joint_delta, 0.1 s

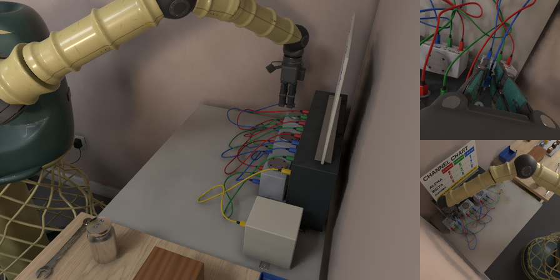R joints 120 8 27 63 -31 -64 58, 953 -130 158, 0 0 -100, 59 81 0, 13. Torso joints 638. Base. Camera 401 -1113 709, 21 81 -55, 97 -26 0

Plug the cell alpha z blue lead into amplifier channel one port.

R485505501459497478485487 B500500500
